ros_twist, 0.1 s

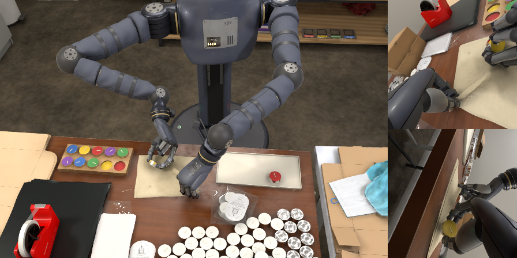R 515 -271 27, 63 -58 -52, 68 73 0, 31, tips 15 22 125, 24 68 126, 6 69 125, -10 43 57, -22 41 52. L 625 -167 17, 0 0 -100, -47 88 0, 0, tips 15 -38 126, 21 -52 126, 4 -51 127, -13 -47 122, -28 -49 109. Base. Camera 1263 -165 1032, -66 2 -76, 10 99 -5

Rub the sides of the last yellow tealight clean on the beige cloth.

right_twist: {linear: {x: -0.124, y: -0.126, z: 0.009}, angular: {x: 0.00, y: 0.00, z: 0.00}}
right_gripper: {position: 0.017}
right_thumb: {thumb_x: 0.000, thumb_y: 0.000, thumb_z: 0.000}
right_index: {index_x: 0.000, index_y: 0.000, index_z: 0.000}
right_middle: {middle_x: 0.000, middle_y: 0.000, middle_z: 0.000}
right_ring: {ring_x: 0.000, ring_y: 0.000, ring_z: 0.012}
right_little: {little_x: 0.001, little_y: -0.002, little_z: 0.012}
left_twist: {linear: {x: 0.000, y: 0.000, z: 0.000}, angular: {x: 0.00, y: 0.00, z: 0.00}}
left_gripper: {position: 0.000}
left_thumb: {thumb_x: 0.000, thumb_y: 0.000, thumb_z: 0.000}
left_index: {index_x: 0.000, index_y: 0.000, index_z: 0.000}
left_middle: {middle_x: 0.000, middle_y: 0.000, middle_z: 0.000}
left_ring: {ring_x: 0.000, ring_y: 0.000, ring_z: 0.000}
left_little: {little_x: 0.000, little_y: 0.000, little_z: 0.000}
cmd_vel: {linear: {x: 0.000, y: 0.000}, angular: {z: 0.00}}
